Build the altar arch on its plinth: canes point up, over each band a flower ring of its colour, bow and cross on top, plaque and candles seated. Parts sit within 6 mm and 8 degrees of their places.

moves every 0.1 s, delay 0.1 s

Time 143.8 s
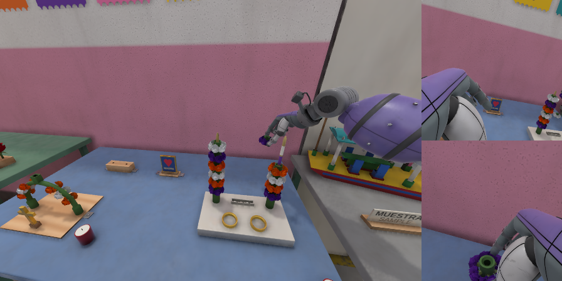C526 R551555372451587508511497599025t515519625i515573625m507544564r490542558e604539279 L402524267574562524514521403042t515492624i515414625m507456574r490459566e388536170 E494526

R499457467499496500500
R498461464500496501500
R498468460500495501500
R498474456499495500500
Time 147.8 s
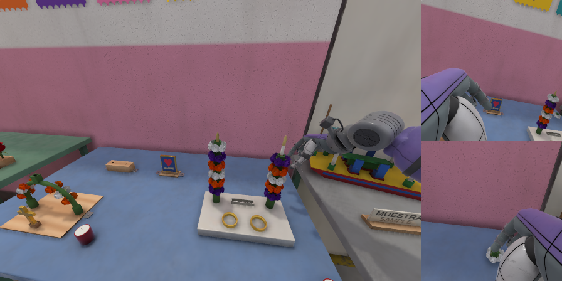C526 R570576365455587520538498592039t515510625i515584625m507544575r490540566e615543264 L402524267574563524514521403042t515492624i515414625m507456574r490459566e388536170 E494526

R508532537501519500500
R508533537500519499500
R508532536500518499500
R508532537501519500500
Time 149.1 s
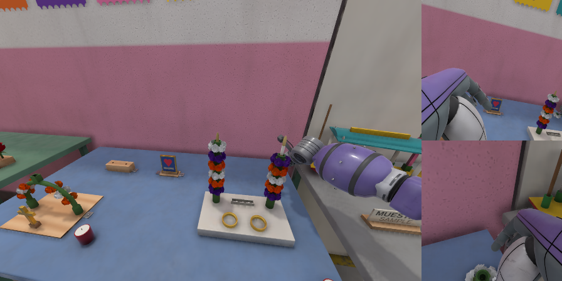C526 R576600392469587539576497565039t515510625i515584625m507544575r490540566e596555285 L402524267574562524514521403042t515492624i515414625m507456574r490459566e388536170 E494526

R496521503t500504500i500495500
R495520503
R497514502i500495500
Rt500503500i500495500
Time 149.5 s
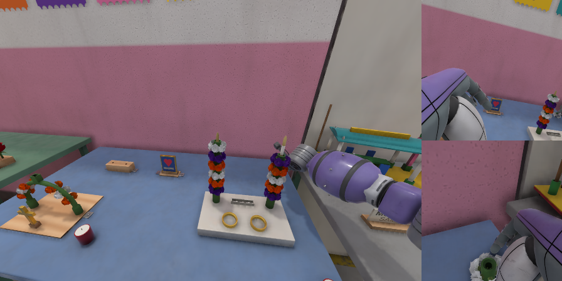C526 R575608393469587539576498565034t515513625i515580626m507544575r490540566e593558286 L402524267574563524514521403042t515492624i515414625m507456574r490459566e388536170 E494526

Rt500503500i500495500
Rt500503500i500495500
Rt500500499i500499500
Rt500504499i500496499m500500499r500500499
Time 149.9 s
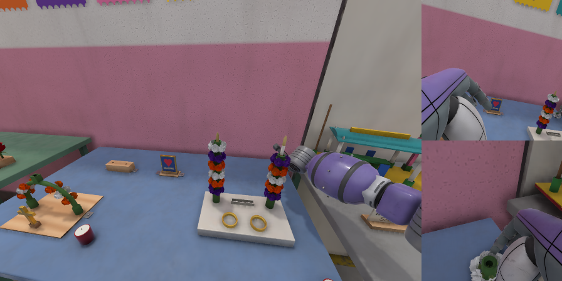C526 R575609393469587539576498565030t515515625i515576626m507544575r490540566e593558286 L402524267574562524514521403042t515492624i515414625m507456574r490459566e388536170 E494526

Rt501507499i501493499m500500497r500500497
hold
Rt500508499i500493499m500500497r500500497
R498490499500499500500i500493499m500500497r500500497
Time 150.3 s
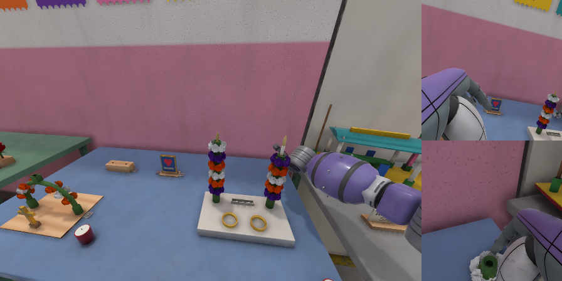C526 R575608393469587539576498565028t515516624i515574625m507544572r490540563e593558286 L402524267574562524514521403042t515492624i515414625m507456574r490459566e388536170 E494526

R495475498500498500500m500500497r500500497
R486463496500495500500i501493499m500500497r500500497
R476459493500491500500
R471457491500489500500m500500497r500501498
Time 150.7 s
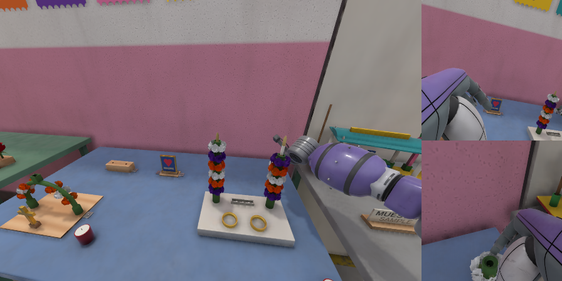C526 R569594391466586537571498570027t515517624i515574625m507544568r490540560e596553285 L402524267574562524514521403042t515492624i515414625m507456574r490459566e388536170 E494526

R471456490500488500500
R472455488500487500500
R473456486499486500500t500507499i501493499m500501498r500501499
R474455483499485501500
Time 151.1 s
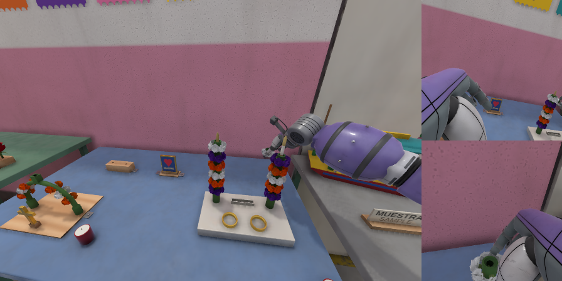C526 R556575386460587530556497583026t515517624i515573625m507544566r490541558e598546285 L402524267574562524514521403042t515492624i515414625m507456574r490459566e388536170 E494526

R477456480500485501500e506480497
R480456477500483500500
R482457474500482500500
R487461471500482500500
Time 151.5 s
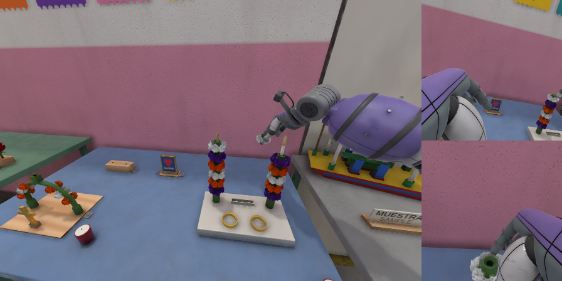C526 R547556376454586519534497594026t515518624i515572625m507545564r490542558e601538283 L402524267574562524514521403042t515492624i515414625m507456574r490459566e388536170 E494526

R490462468500481500500
R496467466499481501500
R500472464499481501500
R506475461500481500500
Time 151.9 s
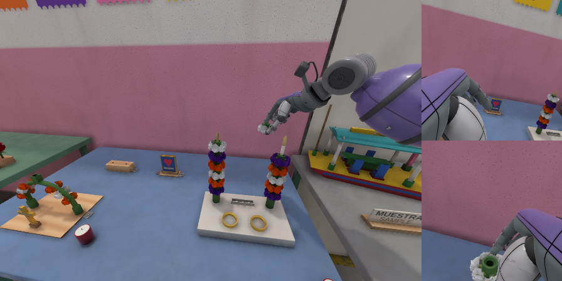C526 R544541360450586506507497600026t515518624i515572625m507545564r490542558e606534277 L402524267574562524514521403042t515492624i515414625m507456574r490459566e388536170 E494526

R510480459500481500500
R511486464499484500500
R512491471499487500500
R508496483499492500500
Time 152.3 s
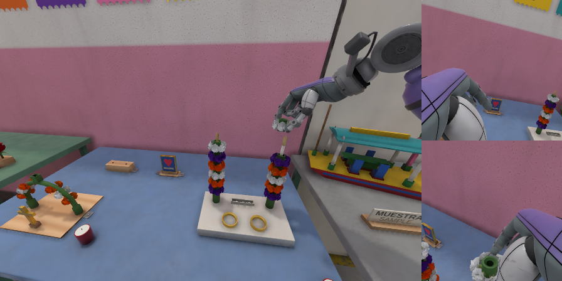C526 R548534344451587494483497598026t515518624i515572625m507545564r490542558e612534270 L402524267574562524514521403042t515492624i515414625m507456574r490459566e388536170 E494526

R504499493t501507500
hold
R500500501
hold
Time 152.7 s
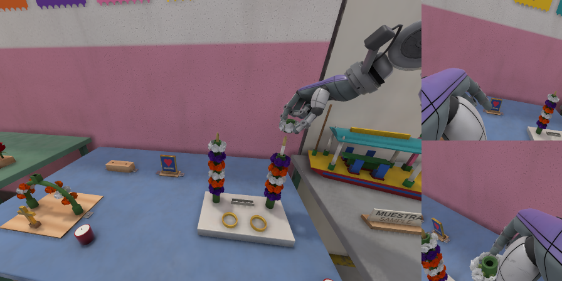C526 R549534342451587492480498598025t515519624i515572625m507545564r490542558e612534269 L402524267574562524514521403042t515492624i515414625m507456574r490459566e388536170 E494526

R499506500
R497515499
R498524499
R500530500t500505499
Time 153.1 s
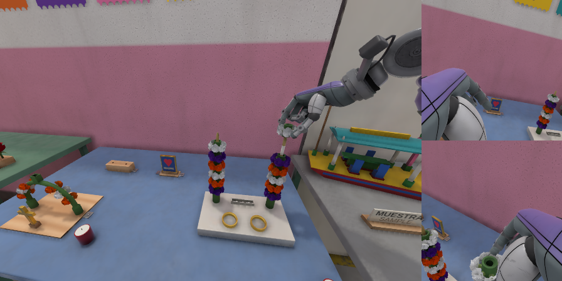C526 R548540342451587492480498598025t515519624i515572625m507545564r490542558e614536267 L402524267574562524514521403042t515492624i515414625m507456574r490459566e388536170 E494526

R500530500t500502500i500497500
R501527500t500499500i500501500
R501517500t500499500
R500506500t500498500i500502500
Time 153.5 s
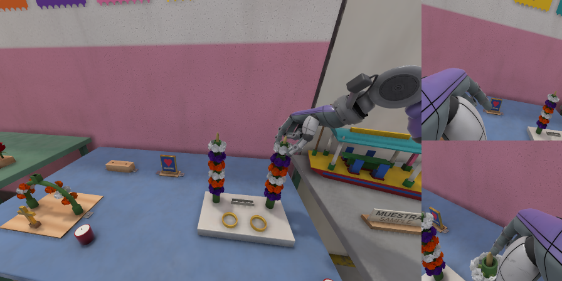C526 R549551342451587492480498598027t515517624i515573625m507545564r490542558e616539264 L402524267574562524514521403042t515492624i515414625m507456574r490459566e388536170 E494526

Rt500498500i500502500e500497500
Rt500496500i500504500
Rt500492500i500510500m500499504r500499504
Ri500510500m500500506r500499505
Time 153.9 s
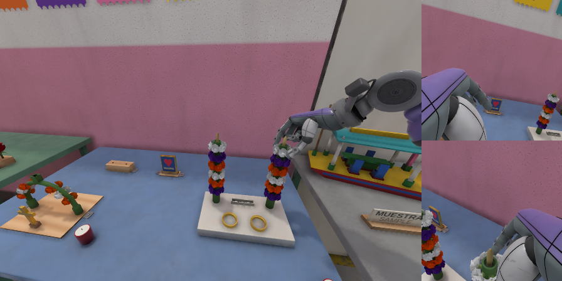C526 R548551342451587492480498598034t515513624i515578625m507544565r490542559e616539264 L402524267574562524514521403042t515492624i515414625m507456574r490459566e388536170 E494526

Rm500500506r500499506
Rm500500506r500499504
Rt500499500r500499503
R507499502
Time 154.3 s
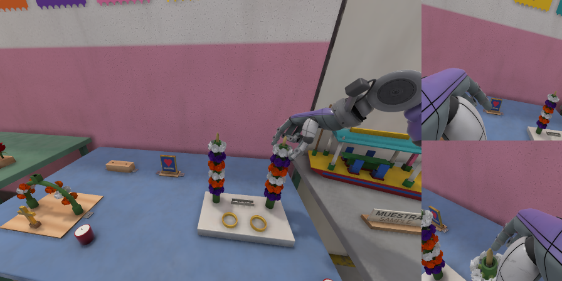C526 R548551342451587492480498598042t515508624i515585625m507544573r490540565e616539264 L402524267574562524514521403042t515492624i515414625m507456574r490459566e388536170 E494526

R520496504
R531490501500501501500
R536482493501502503500
R534475481502505505500
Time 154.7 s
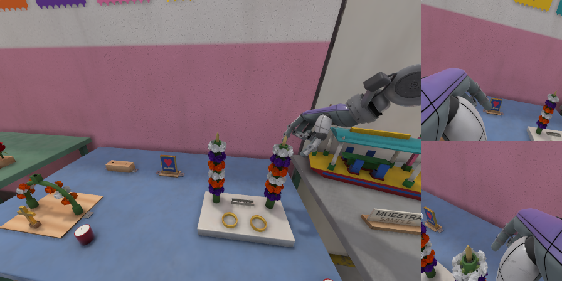C526 R560547341449586493482497598042t515508624i515585625m507544574r490540566e618538259 L402524267574562524514521403042t515492624i515414625m507456574r490459566e388536170 E494526

R526470468503507506500
R519469459504508507500
R517471456504509507500
R517473455504509507500
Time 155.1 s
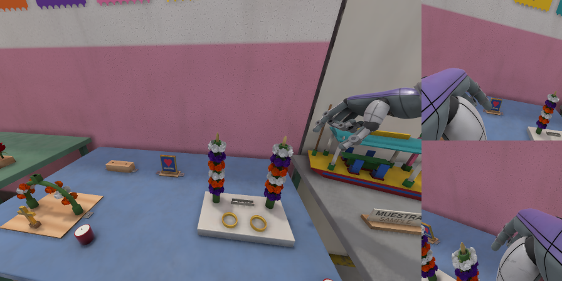C526 R570534326440580505495490599042t515508624i515585625m507544574r490540566e624535238 L402524267574562524514521403042t515492624i515414625m507456574r490459566e388536170 E494526

R517476454504508508500e504497443
R518479452504508508500e499501442
R519481450504509508500e494504439
R519485451503508508500e490510441
